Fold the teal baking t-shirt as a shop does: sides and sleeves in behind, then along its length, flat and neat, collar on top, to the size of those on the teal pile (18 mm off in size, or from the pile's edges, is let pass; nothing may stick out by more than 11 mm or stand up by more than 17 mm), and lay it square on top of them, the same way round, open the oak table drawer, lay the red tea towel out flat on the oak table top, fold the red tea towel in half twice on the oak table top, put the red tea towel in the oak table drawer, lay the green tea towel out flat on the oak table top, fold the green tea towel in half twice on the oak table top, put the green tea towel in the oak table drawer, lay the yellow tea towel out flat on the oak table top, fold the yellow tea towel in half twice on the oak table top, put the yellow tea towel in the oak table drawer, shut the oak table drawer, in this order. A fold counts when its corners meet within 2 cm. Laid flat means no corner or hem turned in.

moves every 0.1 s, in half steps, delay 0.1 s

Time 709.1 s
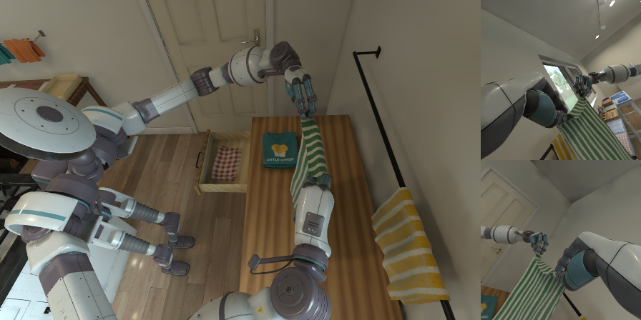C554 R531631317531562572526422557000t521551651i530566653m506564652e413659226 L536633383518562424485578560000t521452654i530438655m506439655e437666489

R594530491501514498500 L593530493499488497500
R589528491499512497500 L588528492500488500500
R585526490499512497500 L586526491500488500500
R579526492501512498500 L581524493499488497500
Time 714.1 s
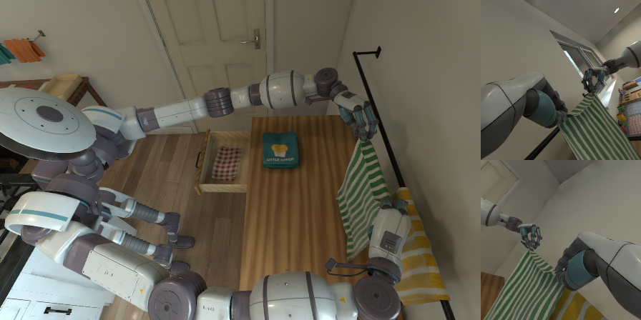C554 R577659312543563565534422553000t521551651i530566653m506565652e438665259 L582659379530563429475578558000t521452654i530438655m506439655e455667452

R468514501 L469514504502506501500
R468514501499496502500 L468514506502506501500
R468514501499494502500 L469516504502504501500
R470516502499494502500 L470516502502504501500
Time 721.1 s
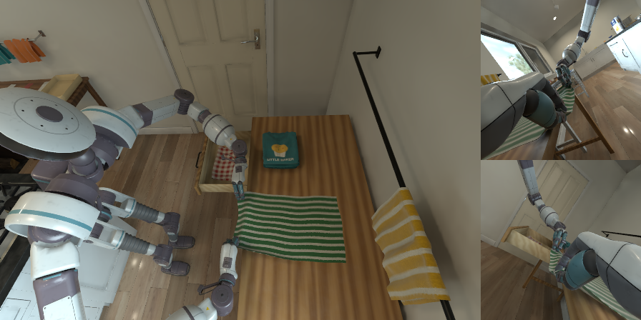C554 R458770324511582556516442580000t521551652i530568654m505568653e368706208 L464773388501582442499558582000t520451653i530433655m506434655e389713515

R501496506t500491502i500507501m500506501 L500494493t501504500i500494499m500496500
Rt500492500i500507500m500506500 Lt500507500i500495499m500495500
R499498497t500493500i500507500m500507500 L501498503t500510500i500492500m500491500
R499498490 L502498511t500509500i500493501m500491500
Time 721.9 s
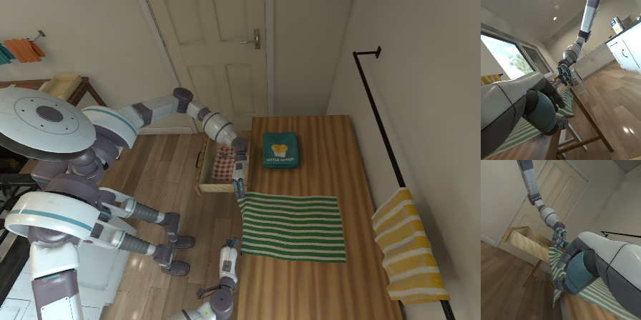C554 R458769320511582557516442580023t521537653i530580655m505580654e366704206 L464772393502582442499558582023t521463653i530421655m506420654e388711516

R498502473 L503502528
R499502480 L503500521
R499500490 L501500510
hold
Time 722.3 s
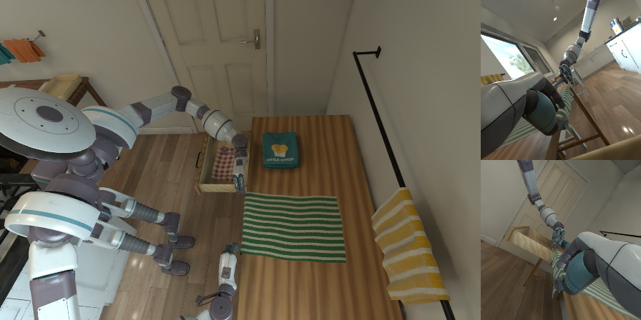C554 R458769314511582557516442580023t521536653i530580655m505580654e363703205 L465772398501582442498558582023t521464653i530420655m506420654e386710518

R500500500
hold
hold
hold
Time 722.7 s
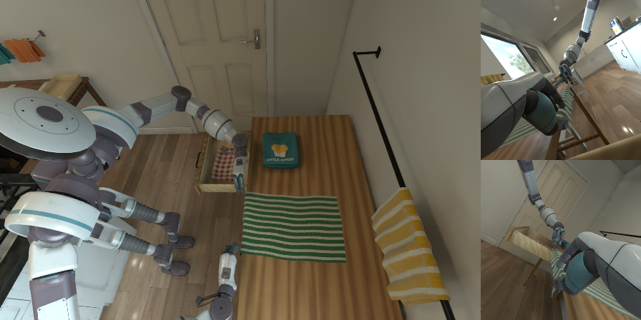C554 R458769314511582556516442580023t521536653i530580655m505580654e363703205 L465772398501582442498558582023t521464653i530420655m506420654e386709518

hold
L498502499
hold
hold
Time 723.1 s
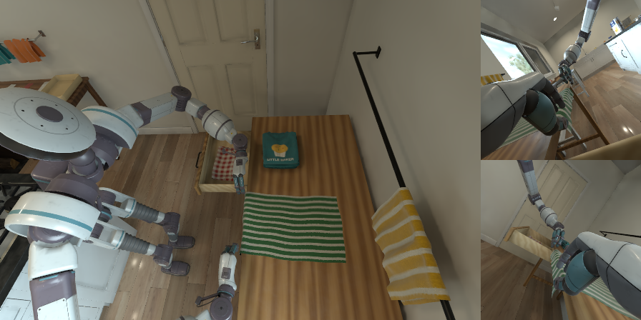C554 R458769314511582556516442580023t521536653i530580655m505580654e363703205 L464772398501582442499558582023t521464653i530420655m506420654e386710518

hold
hold
hold
hold
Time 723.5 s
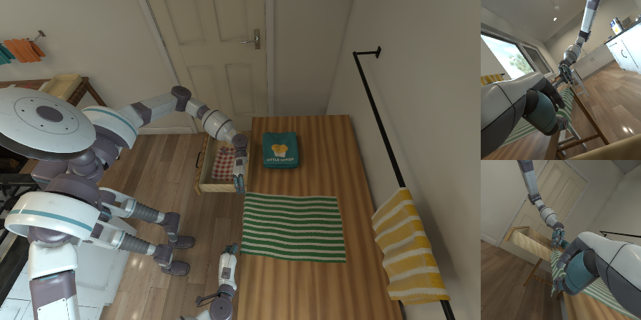C554 R458769314511582556516442580023t521536653i530580655m505580654e363703205 L464772398501582442499558582023t521464653i530420655m506420654e386710518

hold
hold
hold
hold
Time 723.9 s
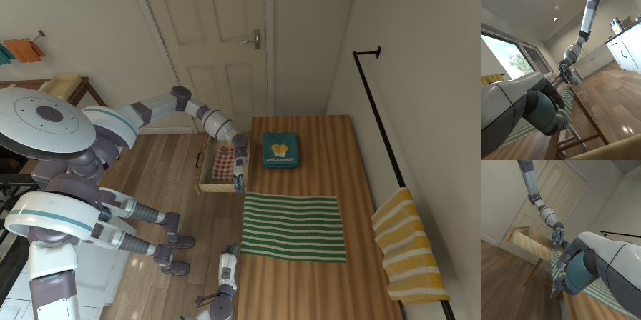C554 R458769314511582556516442580023t521536653i530580655m505580654e363703205 L464772398501582442499558582023t521464653i530420655m506420654e386710518

R503478499502508497500t500499500i500501500m500501500 L500476500497494498500t500501500i500499500m500499500
R504456500504516493500t500498500i500502500m500502500 L503454499496486495500t500502500
R506448499504520493500 L506448499494482494500i500499500m500499500
R510452499504520493500 L509452497494480494500i500499500m500499500
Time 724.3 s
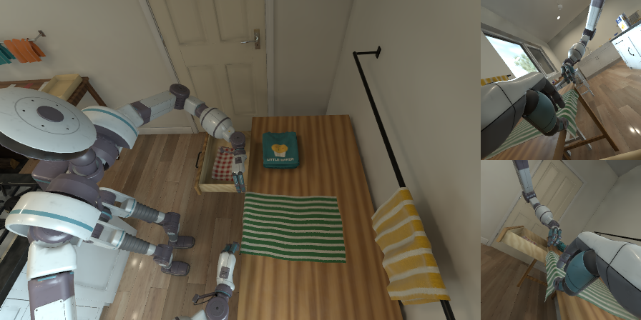C554 R459763314518580557520441578025t521535653i530581655m505581654e360701203 L465766398507581441494559581025t521465653i530419655m506419654e384707520

R519458500506520494500t500499500m500501500 L517458496493480496500t500501500i500499500m500499500
R525460502506520494500t500499500i500501500m500502500 L524458496492480495500t500501500i500498500m500498500
R528464501505520496500 L526464493493480496500
R532464502503522495500t500498500i500501500 L530464491493478496500t500501500
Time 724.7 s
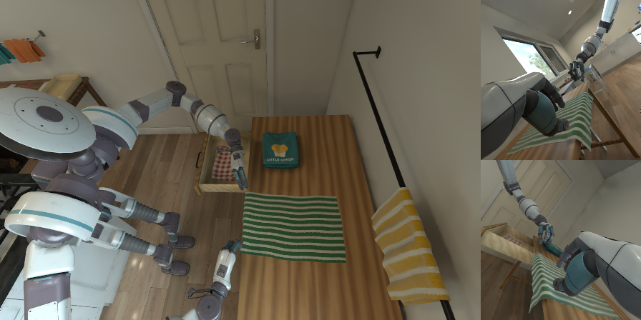C554 R464753314530577556530437571028t521534653i530582655m505583654e355697201 L471756397520577440484563576028t521466653i530417655m506417654e379704523

R536466504503522495500i500501500 L534464488493478496500t500501500i500499500
R538468503505522496500i500502500m500501500 L537466491495478497500t500502500i500499500m500499500
R543470504505520496500 L541468488494480498500
R547474501504520498500t500499500m500501500 L543472485494480498500i500499500m500499500
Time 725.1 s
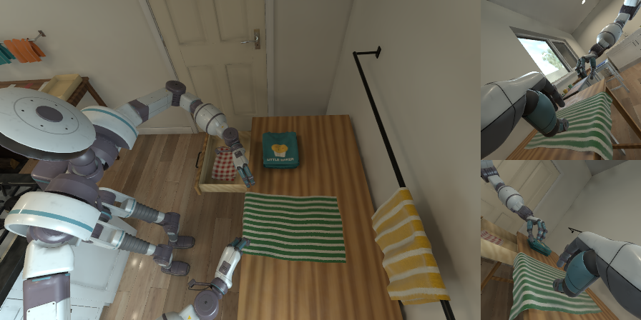C554 R472746315540575553538434565031t521532653i530584655m505584654e356697201 L478749395530575440474566570031t521467653i530416655m506416655e380703523

R551476502504522498500 L546476484494478498500t501501500i500499500m500499500
R553478503503522499500t501498500i500501500m500501500 L549478486496478500500t501501500i500499500m500499500
R553482506503522499500 L550480485494478501500i500499500m500499500
R556484505503522499500m500501500 L554482482496478502500t500502500i500499500m500499500
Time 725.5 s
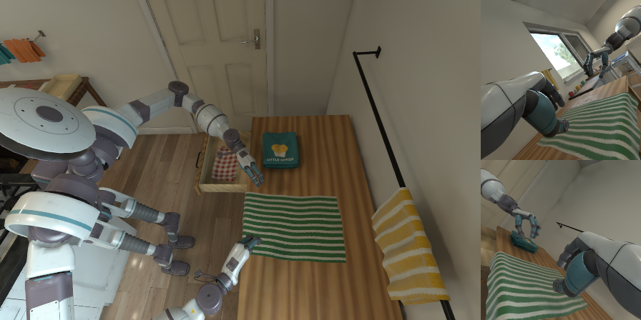C554 R483741315548573548547432556033t521531653i530585655m505585655e360697202 L489744391539572443464569563033t522469653i530415655m506415655e384703521

R557490504502520501500t500499500i500501500m500501500 L554488482498478503500i500499500m500499500
R560490503501520503500t500499500i500502500m500502500 L556488484498478503500i500499500m500499500
R560494503500522504500 L557492482497480505500t500501500i500499500m500499500
R559496505501522506500t500499500 L557494482498480506500t500501500i500498500m500498500
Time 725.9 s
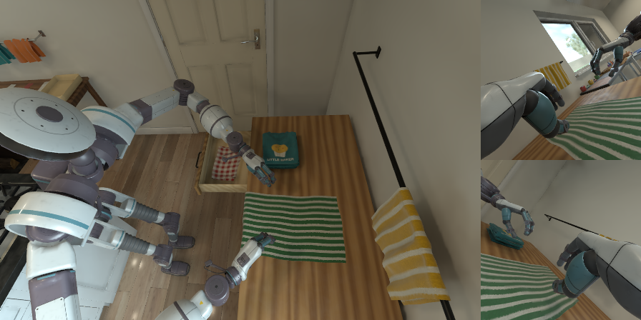C554 R498738315554574540558433546036t522530653i530587655m505587655e372694205 L503741387546572448451569553036t521470653i530414655m506414655e397699517

R559498505500520507500t500499500 L557498482500480507500
R562502504499520509500t500498500i500501500m500501500 L557500482502480508500t500501500
R563506502499520509500 L557504482501480510500t500501500m500499500
R559508505498520511500m500501500 L557508482502480511500t500502500i500499500m500499500
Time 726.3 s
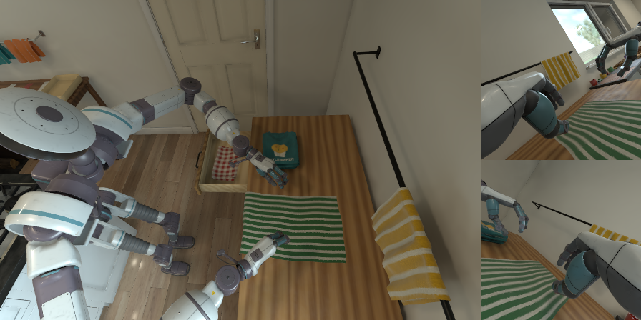C554 R509738316555576534567436537038t521529653i530587655m505587655e381691208 L514741384548575454441566546038t521471653i530413655m506412655e406694513

R559510505497520512500t500499500i500501500m500501500 L555510481504480512500e560470462
R554512504498518511500 L551508483504482512500e555470462
R533510504498512506500 L531508489503488507500e535482475
R511502502 L510502495e514492490
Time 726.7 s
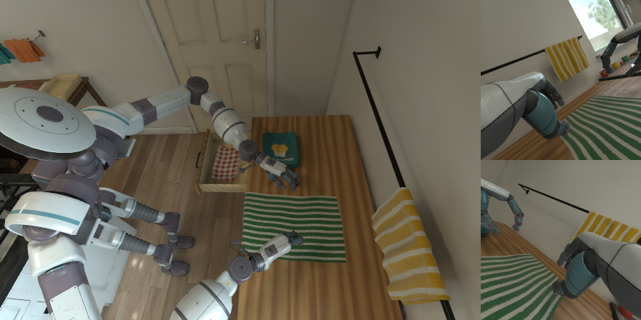C554 R521741316552581526576442528040t521528653i530588655m505588655e393687214 L525743381547580462430560538040t521472653i530412655m506412655e418689505

Le500500500
hold
hold
hold
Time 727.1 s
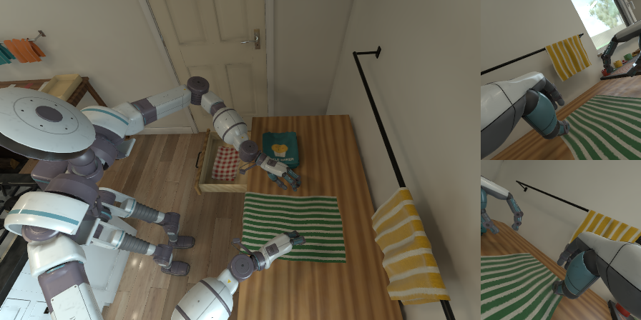C554 R521741316553581525576442528040t521528653i530589655m505588655e395687215 L525743381548580463429560538041t521472653i530412655m506412655e419689504

hold
R500502500
L501500498
hold
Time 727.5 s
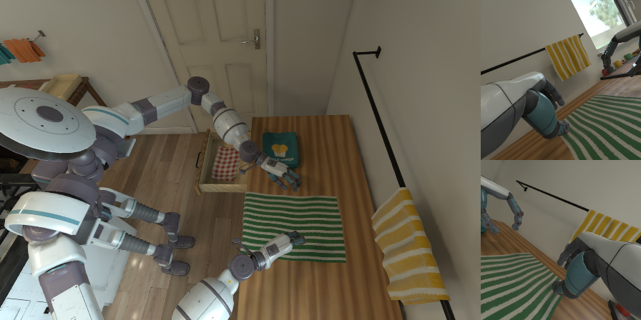C554 R522741316553581525576442528040t521528653i530589655m505588655e395687215 L526743381548580463429560538041t521472653i530412655m506412655e420689504

R502500501
hold
hold
R523508501498508506500t500499500m500501500 L522508495503494507500t500501500i500499500m500499500
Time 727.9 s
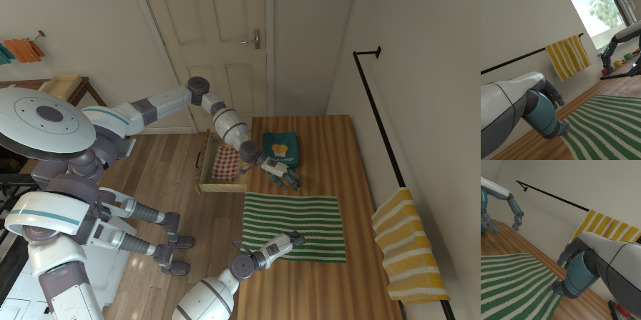C554 R522741316553581525576442528040t521528653i530589655m505588655e395687215 L526744381548580463429560538041t521472653i530412655m506412655e420689503

R546518503497514515500t500498500i499501500 L545516486505486515500
R556524505495518518500 L554522482505482518500t500501500
R556528502495518518500i500501500m501501500e561470542 L551528483507482519500i500499500m500499500
R550528504495518518500t500499500i500501500e560470543 L546526484510482518500t500502501m500499500
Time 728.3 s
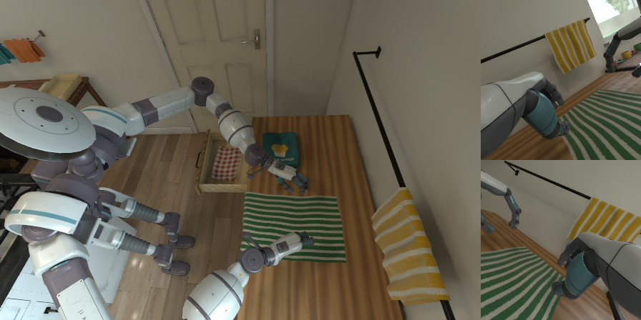C554 R531746317546587519584451521042t521526653i529589655m505589655e403684220 L534748378542585469420551532042t521473653i530411655m506411655e427685497

R546526503494518520500t500499500i500502500m500502500 L543524485511484519500i500499500m500499500e555460440
R541532503493518522500 L539530487510484521500t500502500i500499500m500499500e551462440
R541532503493516522500t500499500 L539530487510484521500t501500500
R536538504494516525500t500498500i500501500m500501500 L534538488513484525500t501501500i500499500m500499500
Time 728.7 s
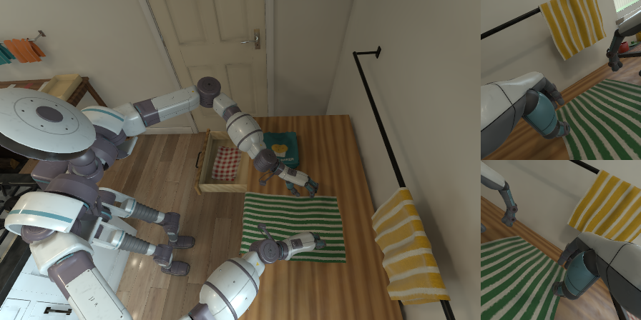C554 R541753317532594510594467509045t521525653i530591655m506591655e419677233 L544756375531593481409535524046t521475653i530409655m506409655e441677481

R531538503494518525500 L531538489513484525500
R527540503493518526500i500501500m500501500 L525538490514484526500t500501500i500498500m500498500
R522544502493516529500t500499500i500501500m500501500 L520542491514484526500i500499500m500499500e538480427
R519544503493516529500t500499500i500501500e546490565 L516544494515484529500t500501500i500498500m500498500e533484423
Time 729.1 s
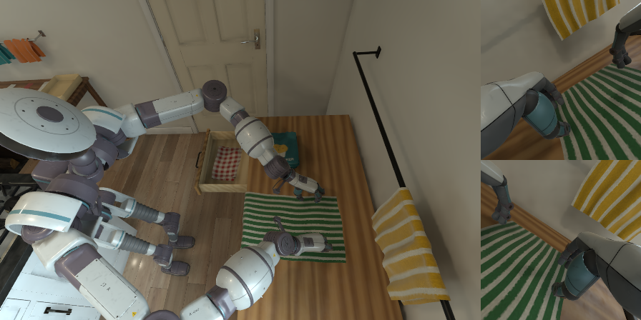C554 R546763317514599504599487498048t521524653i530592655m506592655e429675245 L549765374513599493402514515048t522476654i530408655m506408655e449673466

R513546501493514529500e540496564 L512546496513486528500e528496427
R508530503495510518500 L508528495508492517500
hold
hold
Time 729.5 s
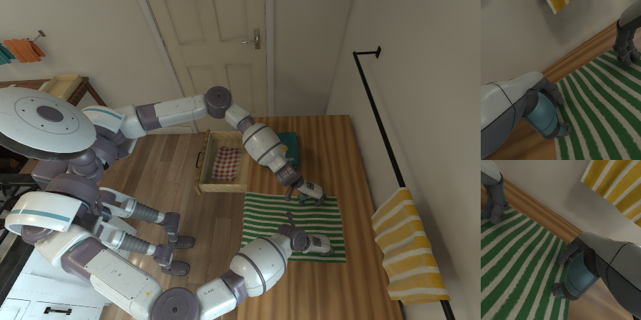C554 R548770318499600500600501491049t521523653i530593655m506593655e434675255 L551772374500600500400500509050t522476654i530407655m506406655e453673456

hold
hold
L500502500
hold
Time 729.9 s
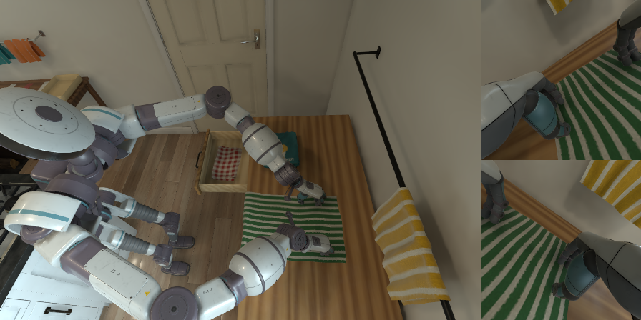C554 R548769317500600500600500491049t521523653i530593655m506593655e434675254 L550771374500600500400500509050t522477654i530407655m506406655e453672456

R498502499
R498500499
hold
hold
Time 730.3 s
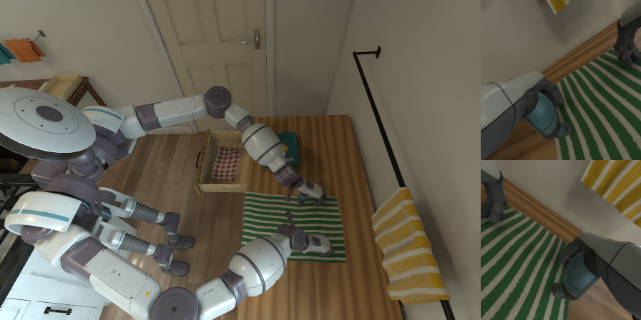C554 R548769317500600500600500491049t521523653i530593655m506593655e434675254 L550771374500600500400500509050t522477654i530407655m506406655e453672456

hold
R500504500 L500506500
R500506500 L500508500
R500508500499500497500 L500510500
R500508500 L500510500501498498500
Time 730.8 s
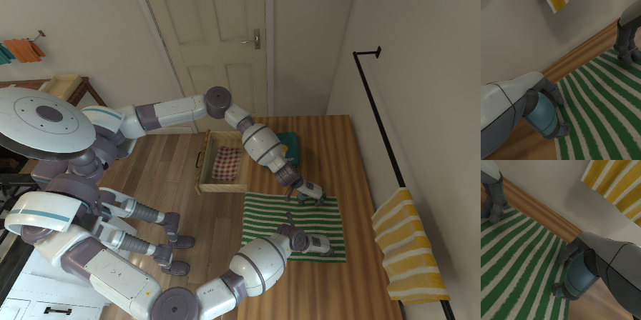C554 R547770317500600500600500491049t521523653i530593655m506593655e434675254 L550772374500600500400500509050t522477654i530407655m506406655e453673456

hold
Rm500501500
hold
hold
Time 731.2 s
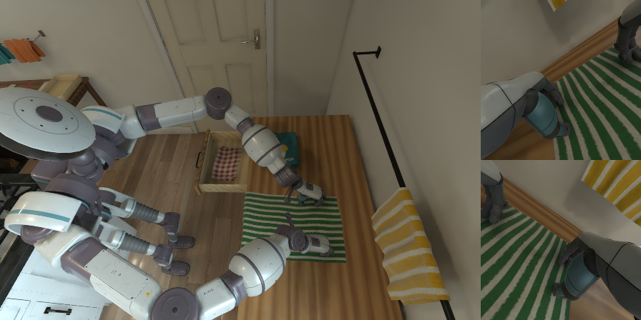C554 R548771317501600500600499491049t521523653i530593655m506593654e434676254 L550773374501600500400501508050t522477654i530407655m506406655e453674456

hold
L501504498
hold
Rt501499501 L500504500
L500504500
Ri501501499 L500506500
R503502499 L503506499t500501500
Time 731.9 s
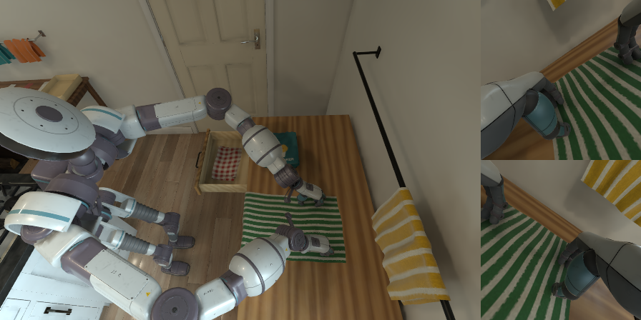C554 R548771317501600500600499491049t521523653i530593655m506593654e434676254 L550774374501600500400501508050t521476654i530407655m506406655e453674456

R509504501t501498500i500501500 L507506500
R516504501i499500501 L513504501
R522502500 L521504501t500500499
R527502498i500499500 L526506500
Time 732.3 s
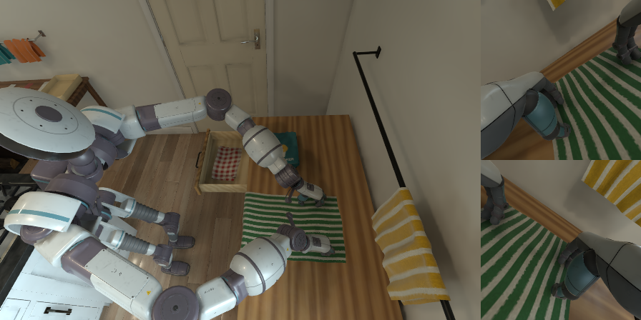C554 R549771317501600500600499491052t521521654i530594655m506593655e435676256 L551774373501600500400501508051t521478654i530407655m506406655e453675455

R532502499t500502499 L529504500
R533502500 L531504501t501498500
R533502500 L532504502
R532502502 L532502502t501498500
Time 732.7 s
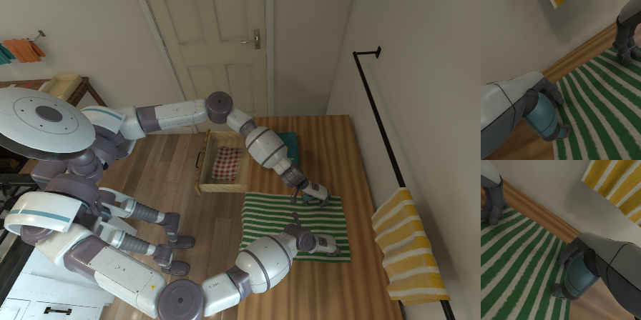C554 R556771317501600500600499491050t522523653i530592655m506593655e438678262 L558774373500600500400500508052t521479653i530407655m506406655e454677449

R533502500 L531502501t501497500i500500499
R532502499i500501500 L529504500
R529502500 L526504500498500499500
R523502501i500502500 L522504502t500498500
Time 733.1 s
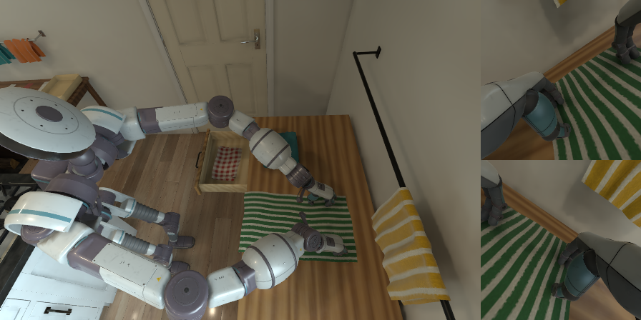C554 R562771317501600500600499491050t522523653i530592654m506593655e439680266 L564774373500600500400500508050t522478653i530407654m506406655e455678446

R518502502 L518504502i500500501
R512502500 L512504500
R506502499
hold
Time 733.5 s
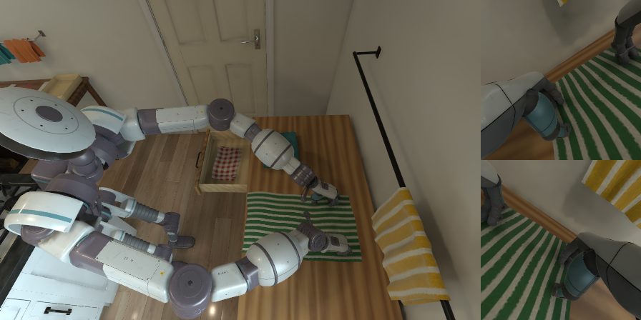C554 R566771317501600500600499491050t522523653i530593654m506593655e441681270 L567774373500600499400500509050t522477653i530407655m506407655e456679443

Lt500498501
hold
Ri500501501
R501504498 L502504501t500499500
R503506499 L504504500
R508506498 L509504501
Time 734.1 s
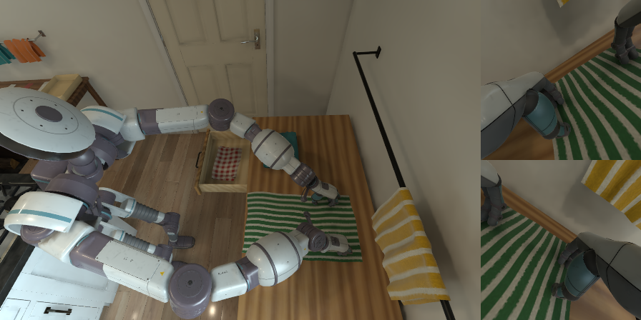C554 R566771317501600500600499491050t522523653i530593655m506593655e441682270 L567774373500600499400501508050t521477654i530407655m506407655e456680443

R513506499i500501500 L512504500
R514504500 L512504500
R510504499
Ri500502500 L504504500t500499499
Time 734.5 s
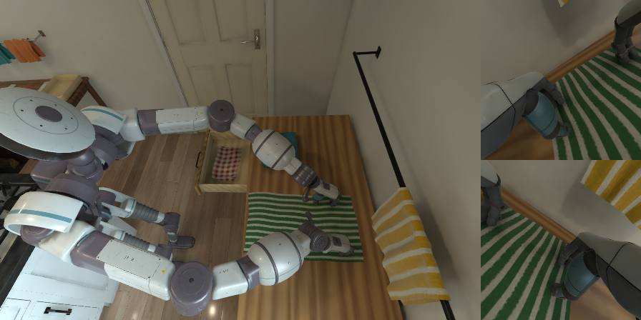C554 R568771317501600500600499491050t522523653i530592655m506593655e441682273 L569774373501600499400501508050t521477654i530407655m506407655e456680441

hold
hold
Ri500503500
R498494499 L499492502t501499500
R494476498t499500501 L494474501501502498500
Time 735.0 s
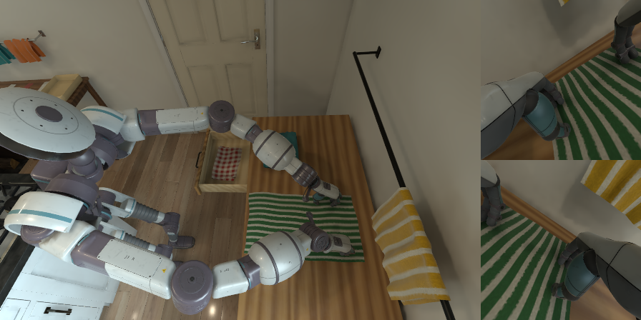C554 R568771317501600500600499491050t522523653i530593655m506593655e441682272 L569774373501600500400501508050t521477653i530407655m506407655e456680442

R484462499i500501500 L486458503t501500500
R471458500499500497500i500499500 L473454504500500496500
R457466501500500496500i500498500 L462464507499500494500t500501501
R448476502499498494500e477472443 L454476509499500494500e489472555
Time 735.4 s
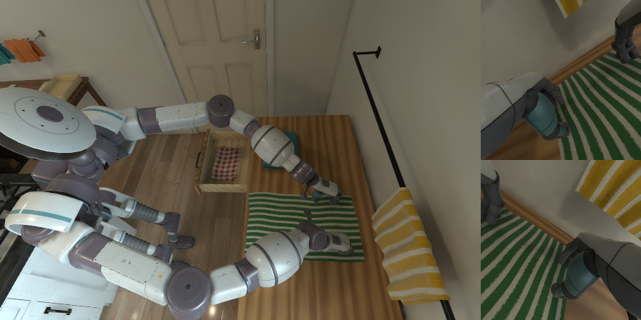C554 R565764317502600499600498491051t521523654i530595655m506593655e440678266 L566767374503600500400503509049t522476653i530407655m506406655e455676447

R440488502499500494500e472476439 L444484509500500493500t499500500
R432490502500500493500e467484436 L436490511500500493500
R422492502502500494500e465490437 L426490515499500494500
R417492504500500496500e464492441 L419492515499500494500
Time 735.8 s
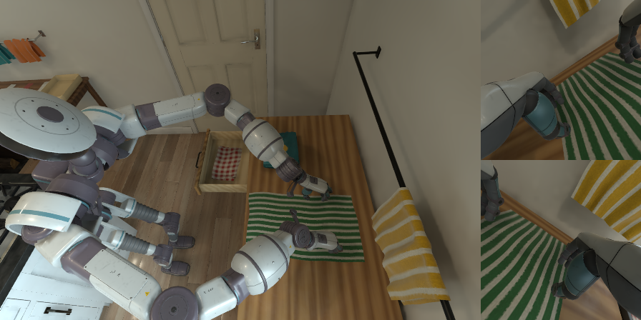C554 R552760317508600499599492491050t521523654i530593655m506593655e434673253 L555763376509600500401509509050t521477653i530407655m506406655e452671460

R414492504499500494500e462496445 L416494515499500494500
R411496505499500494500e461498446 L415498517500500496500
R411498505500500496500e464500453 L414498516502500494500
R410500506499498494500e463504455 L412500515500500493500
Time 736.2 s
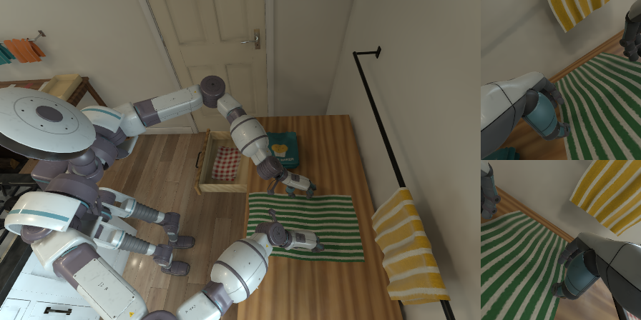C554 R534758318514599499599486491050t521523654i530593655m506593655e425672240 L537760379515599499401515509050t521477653i530407655m506406655e445670474

R413498506499500494500e463506457 L415500514499500494500
R414502504499500494500e466512464 L416502515500500496500
R417504504499500494500m500499500e467510467 L421504516500500493500
R421506504500500493500e469512471 L425506513500500493500
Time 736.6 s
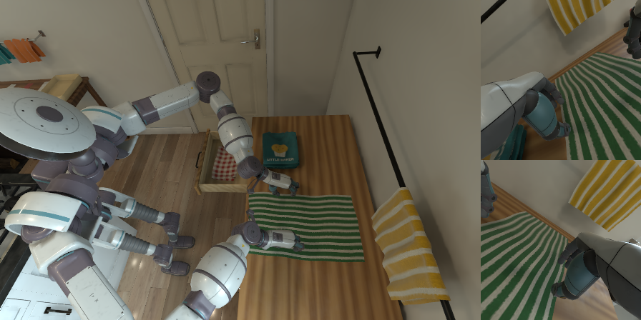C554 R513758320521598498597479491050t521523654i530593655m506593655e415675229 L516760383521598498403521509050t521477653i530407655m506406655e437672488

R423508505499500490500t500501500i500499500e470518473 L425510513500500493500m500501500
R423514505498500489500e472524477 L425516513501500491500
R423516505498500489500t500502500i500498500m500499500e474524481 L428518513499500490500
R423520505499500490500i500499500e473528483 L428522513499500490500
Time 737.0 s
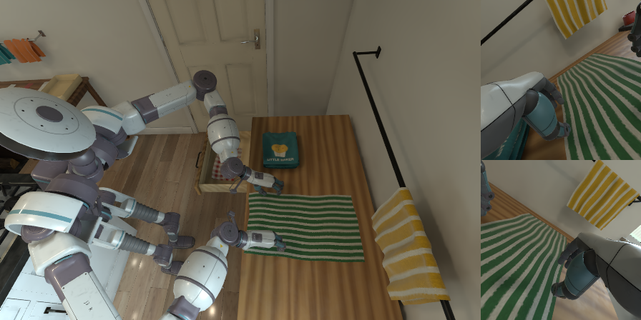C554 R499759320528596498596472491049t521523654i530593655m506593655e410678225 L502761385527596498404528508049t521477653i530407655m506407655e432675493

R423524505499500490500t500503499e474532485 L428524513501500491500
R423526505498500489500t500501499i500499500m500499500e477534488 L428528513501500491500
R428526504498500489500t500501500m500499500e479534491 L432530513501500491500
R437526505498500492500m500499500e483532494 L439528510500500493500
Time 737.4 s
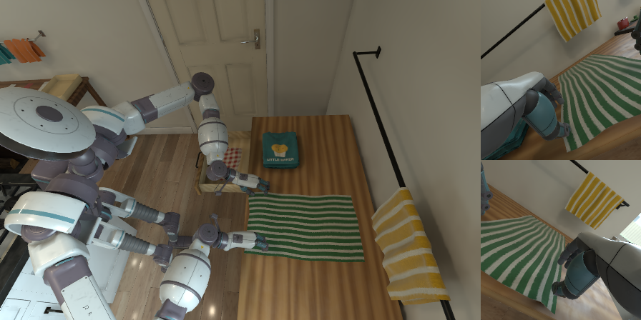C554 R483763322536593497593464492045t521526653i530591655m506592654e404684221 L487765388535594497407535508049t521477653i530407655m506407655e427681498

R450522504498500492500e486528496 L452522507500500493500
R463518502499500494500e491522499 L462520507500500496500
R477512502 L479512503499500497500
L493504500
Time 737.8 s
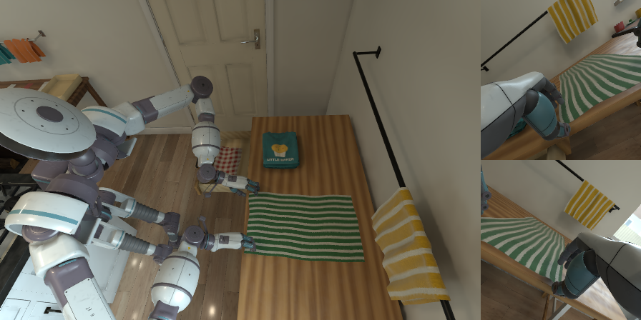C554 R471767322542591496590458492044t521526654i530591655m506591654e401690220 L476770390540592497409540508049t521477653i530407655m506407655e423687501

R499502502500500500500
L500502500
hold
hold
hold
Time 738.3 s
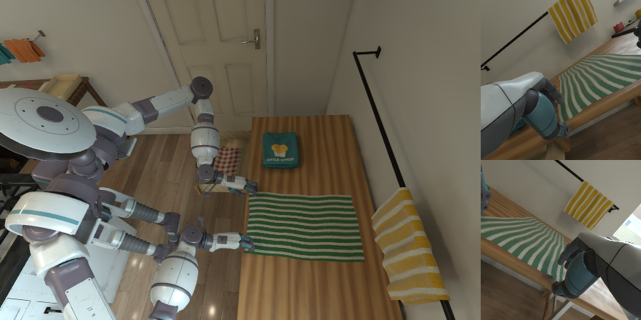C554 R470768323542590496590457492044t521526654i530591655m506591654e401691220 L475770390540592496409540508049t521477653i530407655m506407655e423687501

R498500499 L499500502
hold
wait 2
R500504500 L500504500
R500508500 L500510500t500499500i500501500
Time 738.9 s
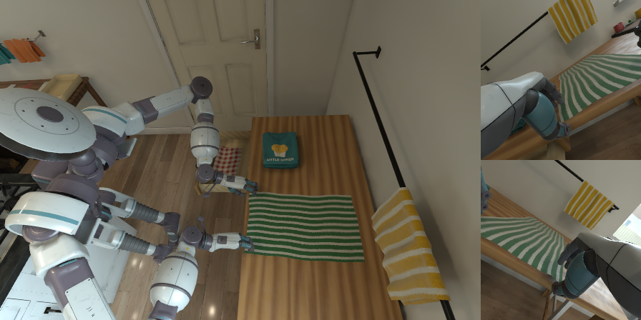C554 R470768323542590496590457492044t521526654i530591655m506591654e401691220 L475770390540592496409540508049t521477653i530407655m506407655e423687501

R500514500 L500516500
R501518498 L500518500
R501520498 L500518500501500498500
R500520500 L499518502
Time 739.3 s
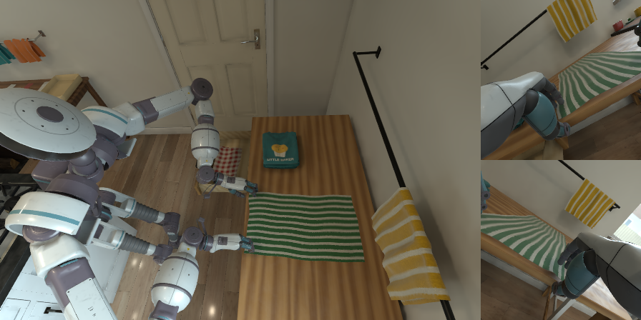C554 R470771322542591496590458492044t521526654i530591655m506591654e401692220 L474774390540592496409540508048t521476653i530408655m506407655e422689501

R500520500e504506505 L499518502
R498516499 L499516502
R500510500 L500512500
R498508499 L500508500
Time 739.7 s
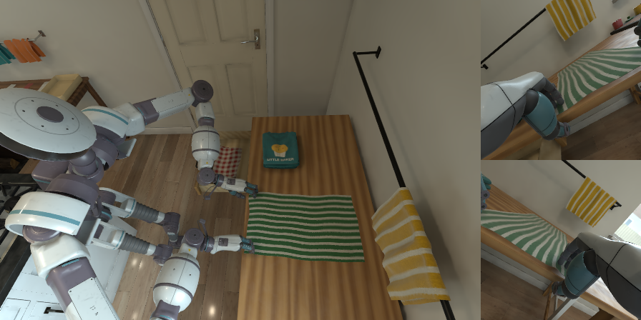C554 R470775322542591496590457492044t521526654i530591655m506591654e401694221 L474777390541591497409541508048t521476653i530408655m506407655e422691500

R500506500
hold
Rm500499500
Lm500501500
Rt500502500i500498500m500498500 Lt500499500i500502500m500502500
R498504499501500498500t500503499i500499500m500499500 L499506502498500499500t500498500i500503500m500501500
